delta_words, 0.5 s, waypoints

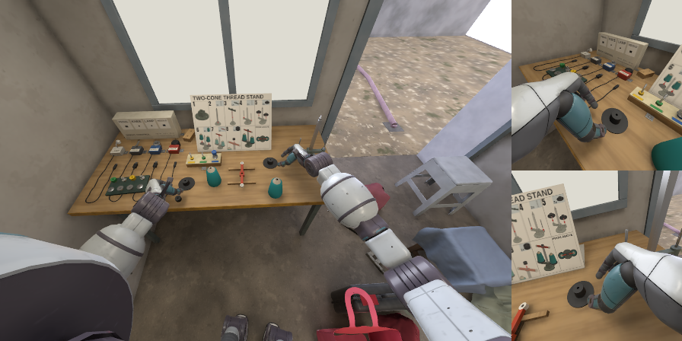R 136 700 638, -62 75 24, 36 0 93, 27, tips 22 26 153, 22 91 154, 9 54 93. L -370 697 461, 27 80 53, 89 0 -45, 26, tips 21 -26 153, 22 -90 155, 9 -55 92. Base. Camera 753, 0 78 63, 100 0 0

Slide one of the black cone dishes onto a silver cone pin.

R left 50 down 26 away 18t500500500i500500500m500500500 L left 1 down 1 open 1t500500500i500500500m500500500 B500500501
